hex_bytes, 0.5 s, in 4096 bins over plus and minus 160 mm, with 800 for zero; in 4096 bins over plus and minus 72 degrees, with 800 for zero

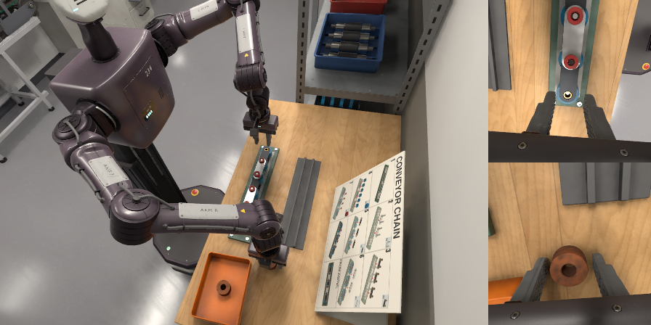R -31 927 289, 0 100 0, 95 0 -30, 54. L -32 812 686, 0 100 0, -95 0 31, 34. Base. Camera 944, -10 80 59, 99 12 0

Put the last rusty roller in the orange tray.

800805803802801802B68800800800800800800B18800800800
